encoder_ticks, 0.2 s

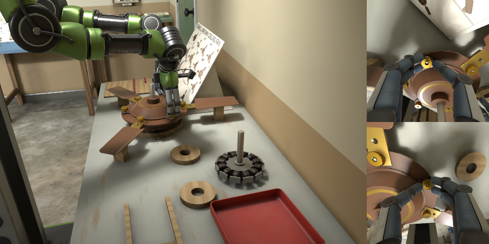R joints -15 5 76 36 -76 95, 475 -63 91, 1 -7 -100, 4 -100 7, 16, tips 0 -19 143, 12 14 145, -12 14 146. L joints -10 2 81 31 -61 121, 488 107 91, -4 5 -100, 51 -86 -7, 18, tips 0 18 146, 12 -17 147, -12 -17 147. Torso joints 833. Base. Camera 312 -995 526, 19 87 -45, 97 -23 -4
1880,2110,2918,2457,1187,3129,16,0,-19,143,12,14,145,-12,14,146,1937,2069,2966,2401,1354,3422,18,0,18,146,12,-17,147,-12,-17,147,833,0,0,2048

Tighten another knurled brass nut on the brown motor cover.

1875,2190,2816,2409,928,2736,12,0,-16,142,12,14,145,-12,13,145,1928,2058,2972,2371,1408,3504,0,0,13,146,12,-16,147,-12,-11,147,833,0,0,2048
